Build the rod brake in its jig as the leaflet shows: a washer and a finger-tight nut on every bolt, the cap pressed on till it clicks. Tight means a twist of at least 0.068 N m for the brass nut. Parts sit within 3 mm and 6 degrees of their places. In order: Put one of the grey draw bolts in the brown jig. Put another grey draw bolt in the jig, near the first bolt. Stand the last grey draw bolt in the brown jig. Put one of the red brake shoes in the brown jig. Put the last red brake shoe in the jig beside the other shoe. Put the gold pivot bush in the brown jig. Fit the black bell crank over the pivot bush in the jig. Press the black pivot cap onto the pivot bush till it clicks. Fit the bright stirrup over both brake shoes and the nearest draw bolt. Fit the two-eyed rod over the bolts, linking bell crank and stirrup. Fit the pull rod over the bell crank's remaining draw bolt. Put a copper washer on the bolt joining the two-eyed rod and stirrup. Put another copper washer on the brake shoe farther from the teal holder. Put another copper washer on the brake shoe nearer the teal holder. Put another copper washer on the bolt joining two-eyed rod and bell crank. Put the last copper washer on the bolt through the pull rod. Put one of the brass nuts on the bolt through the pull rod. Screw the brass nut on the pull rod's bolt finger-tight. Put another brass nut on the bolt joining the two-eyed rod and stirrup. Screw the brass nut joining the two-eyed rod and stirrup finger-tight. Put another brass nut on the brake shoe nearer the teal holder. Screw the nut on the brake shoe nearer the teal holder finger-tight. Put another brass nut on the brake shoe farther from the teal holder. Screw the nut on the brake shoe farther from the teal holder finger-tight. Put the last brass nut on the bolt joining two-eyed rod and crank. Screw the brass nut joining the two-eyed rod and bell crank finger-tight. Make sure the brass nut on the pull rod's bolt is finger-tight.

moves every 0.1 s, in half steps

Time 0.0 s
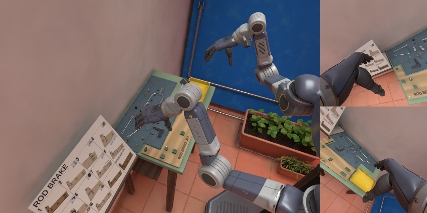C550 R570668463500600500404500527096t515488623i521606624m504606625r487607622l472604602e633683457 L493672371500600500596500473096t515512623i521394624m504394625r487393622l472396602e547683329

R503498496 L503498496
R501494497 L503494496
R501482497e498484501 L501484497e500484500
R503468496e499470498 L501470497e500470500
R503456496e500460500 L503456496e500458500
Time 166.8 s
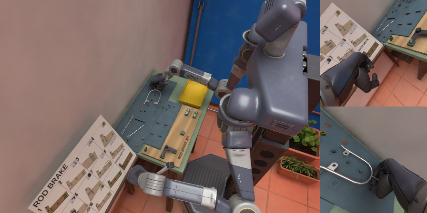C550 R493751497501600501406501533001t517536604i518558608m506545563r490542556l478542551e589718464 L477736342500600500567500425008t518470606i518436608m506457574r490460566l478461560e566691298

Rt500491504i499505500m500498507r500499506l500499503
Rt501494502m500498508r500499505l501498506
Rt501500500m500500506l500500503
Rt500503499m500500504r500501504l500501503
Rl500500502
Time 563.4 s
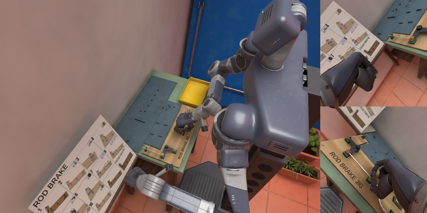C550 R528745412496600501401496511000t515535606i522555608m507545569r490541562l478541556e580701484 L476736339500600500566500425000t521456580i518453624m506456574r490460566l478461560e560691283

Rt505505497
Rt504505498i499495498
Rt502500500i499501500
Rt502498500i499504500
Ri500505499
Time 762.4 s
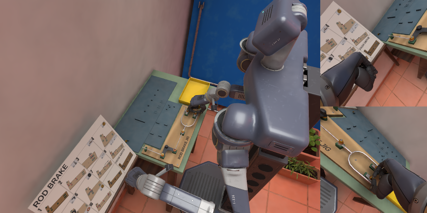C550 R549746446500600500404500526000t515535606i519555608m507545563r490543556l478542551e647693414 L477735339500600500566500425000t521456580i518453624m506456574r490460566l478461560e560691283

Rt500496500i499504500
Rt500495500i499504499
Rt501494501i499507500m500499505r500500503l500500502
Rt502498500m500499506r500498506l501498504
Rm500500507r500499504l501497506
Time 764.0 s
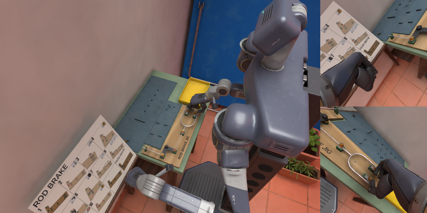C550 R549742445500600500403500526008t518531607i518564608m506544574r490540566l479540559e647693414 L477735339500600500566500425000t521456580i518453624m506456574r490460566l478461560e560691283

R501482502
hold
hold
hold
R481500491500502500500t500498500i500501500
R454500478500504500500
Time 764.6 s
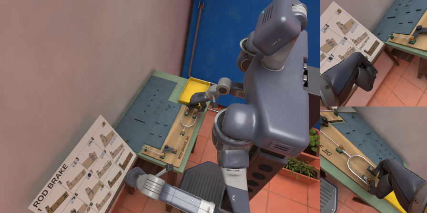C550 R547741444500600500404500527008t517530607i518564608m506544574r490540566l479540559e645695414 L477735339500600500566500425000t521456580i518453624m506456574r490460566l478461560e560691283

R424500465500506500500
R398500455500508500500
R382500448501510502500
R379498447501512502500
R392498451501510502500
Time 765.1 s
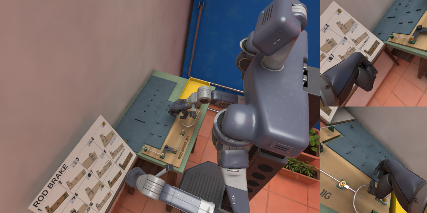C550 R519741432500600500406500535010t517529607i518565608m506544574r490540566l479540559e618715425 L476736339500600500566500425000t521456580i518453624m506456574r490460566l478461560e560691283

R403498457501508502500
R407500460499508503500
R400500456499510503500e342490589
R389498450499510503500e336470555
R382494444499510503500
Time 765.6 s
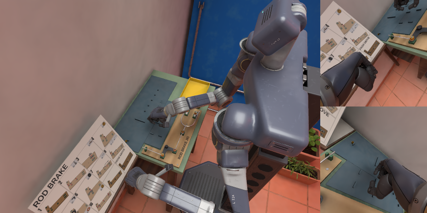C550 R494741421499600502409498542010t517529607i518565608m506544574r490540566l479540559e577716449 L476735339500600499566500425000t521456580i518453624m506456574r490460566l478461560e560691283

R381494445499512503500
R381494445499512503500
R387496449499510503500
R402500455497508503500
R427508466497506503500
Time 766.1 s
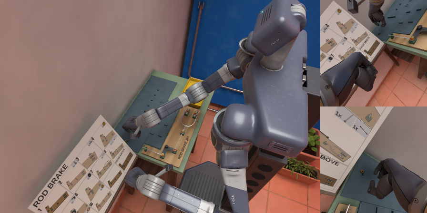C550 R462741406499600503414498551010t517529607i518565608m506544574r490540566l479540559e544699440 L476736339500600500566500425000t521456580i518453624m506456574r490460566l478461560e560691283

R455516480
R479518492499500503500
R495512498
hold
hold
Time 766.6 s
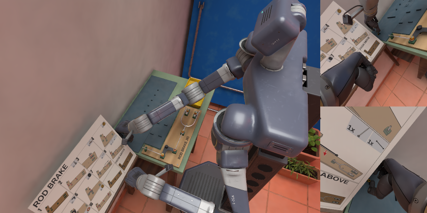C550 R452744401498600502415497553010t517529607i518565608m506544574r490540566l479540559e539694435 L476735339500600500566500425000t521456580i518453624m506456574r490460566l478461560e560691283

hold
hold
hold
R503498503
hold
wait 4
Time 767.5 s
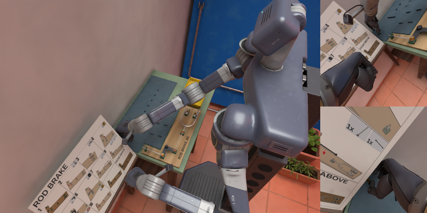C550 R452744402498600502415497553010t517529607i518565608m506544574r490540566l479540559e540695435 L476736339500600500566500425000t521456580i518453624m506456574r490460566l478461560e560691283

R504512500500502500500
R504526500
R504532500500502500500
R504532500
R503526501
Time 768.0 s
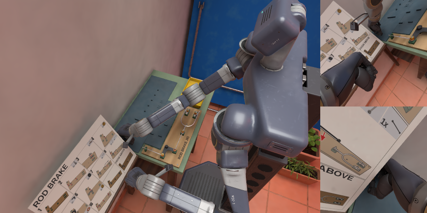C550 R453751401498600502416497554010t517529607i518565608m506544574r490540566l479540559e540695433 L476736339500600500566500425000t521456580i518453624m506456574r490460566l478461560e560691283

R503516501
R503506501499502503500
hold
R503504501500500500500
Rt500504500i500496500
Rt500505500i500495500
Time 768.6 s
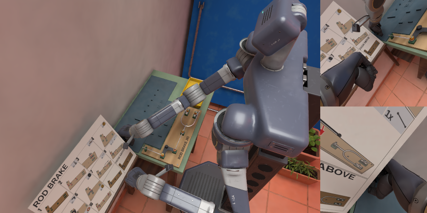C550 R453753401497600502417497555008t517530606i518563608m506544574r490540566l479540559e540695433 L476736339500600500566500425000t521456580i518453624m506456574r490460566l478461560e560691283

hold
Ri501495500
Ri501496501
Rt501501501i501496501
Rt500502501i500496501
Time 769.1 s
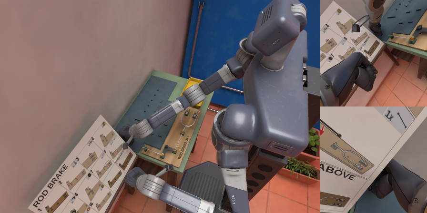C550 R452753401497600502417496555001t517534606i519558608m506543574r490540566l479540559e540695433 L476736339500600500566500425000t521456580i518453624m506456574r490460566l478461560e560691283

Rt500499500i499500500
Rt501501499i500498499r500500499
Rt501503498i501497498m500500497r500500497l500500497
hold
R505500502t500504499i500496499m500500497r500500497l501500497
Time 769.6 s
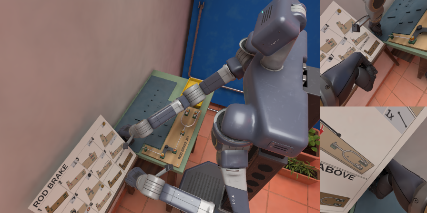C550 R452753401497600502417496555000t518535605i519556607m506544571r490540563l478540556e540695433 L476736339500600500566500425000t521456580i518453624m506456574r490460566l478461560e560691283

R504494500m500500497r500500497l501501498
R504482500m500500497l501501498
R507462501t501505499i501495498m500500497r500500497l500500498
R515448500500498500500t501505498m500500497l500500498
R541446493500492500500m500500497r500501497l500500498e513514525
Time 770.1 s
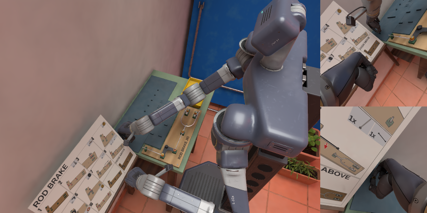C550 R454746401497600502416497555000t517535606i519556608m506544567r490540560l479540554e541696435 L476736339500600500566500425000t521456580i518453624m506456574r490460566l478461560e560691283

R569450483500486500500e529530533
R597472478500478500500m500500497r500501498l500501498e553546536
R618492476500470500500
R627500472501468497500m500501498r500501498
R629500471501468497500
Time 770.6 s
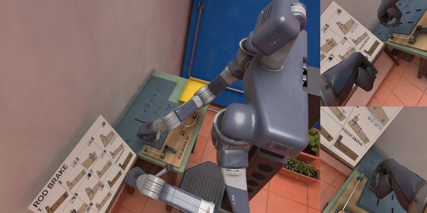C550 R480740395497600501406497535000t517535606i519556608m506544563r490541557l478541551e557709444 L476735339500600500566500425000t521456580i518453624m506456574r490460566l478461560e560691283

R627502472500468500500
R623502471500468500500
R609502475501472497500
R589504479501478497500
R562506487500486500500
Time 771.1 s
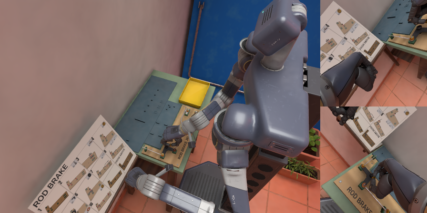C550 R512740388497600500400497508000t517535606i519556608m506545563r490542556l478541551e583718445 L476735339500600500566500425000t521456580i518453624m506456574r490460566l478461560e560691283

R538506492
R520504496
hold
hold
hold
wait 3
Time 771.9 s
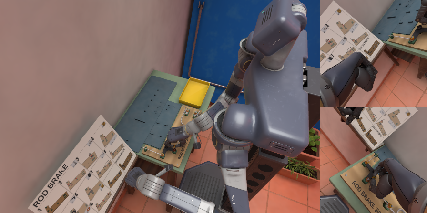C550 R515741387497600500400497507000t517535606i519556608m506545563r490542556l478541551e588719444 L476736339500600500566500425000t521456580i518453624m506456574r490460566l478461560e560691283

R504502498
R504504494500504500500
R505504491
R504504494500504500500e485498504
R505506496e491500504
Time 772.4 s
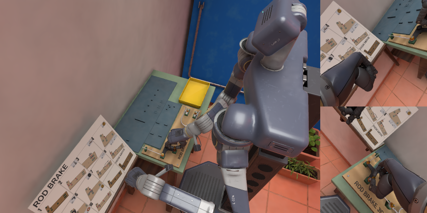C550 R516742385497600500400497509000t517535606i519556608m506545563r490542556l478541551e586719444 L476736339500600500566500425000t521456580i518453624m506456574r490460566l478461560e560691283

R504506500e499500503
R503504501
R501504502
R503506501t500504498i501494497r499501499
R503506501
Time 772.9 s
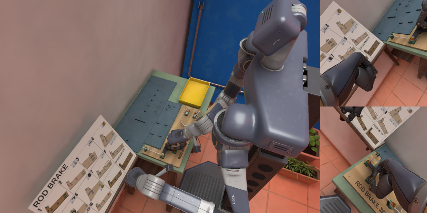C550 R516743385497600500401497510000t517535606i519556608m506545563r490542556l478541551e586719444 L476736339500600500566500425000t521456580i518453624m506456574r490460566l478461560e560691283

R503506501
R503506501
R503504501
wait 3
Rt500502499i500499499m500500501r500500501l500500501
Rt500498500i500504500m500500502r500499502l500499502
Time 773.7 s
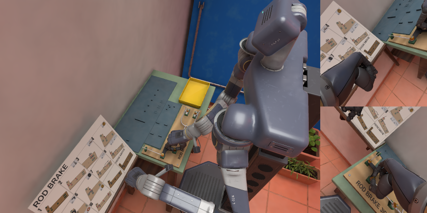C550 R516745385497600500401497510000t517535606i519556608m506545563r489543556l478541551e587719444 L476736339500600500566500425000t521456580i518453624m506456574r490460566l478461560e560691283

Rt499498500i501505500m500500503
Rt496498500i504503500m500500503r500499502l501499502
Rt493500500i507500500r500500502l501500502
Rt491502500i508497500m500500502
Ri505496500r500500502
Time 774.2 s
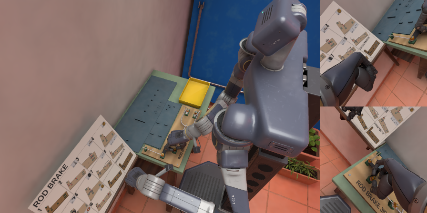C550 R516745385497600500401497510003t511533606i525559608m506545567r490542559l478540554e587719444 L476736339500600500566500425000t521456580i518453624m506456574r490460566l478461560e560691283

Rt499504500i501495500m500500502l500500501
Rt503506499i497493499
Rt505507499i495493498
Rt505505499
Rl501500501
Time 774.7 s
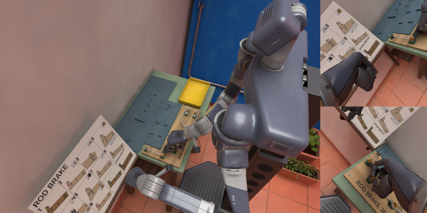C550 R516745385497600500401497510000t510537607i524553608m506545569r490541561l478540555e587719444 L476736339500600500566500425000t521456580i518453624m506456574r490460566l478461560e560691283

Rt505503498i498497498m500500501r500500501
Rt505503498
Rt506503497i497497497
Ri497497497
Rt506504497i497497497
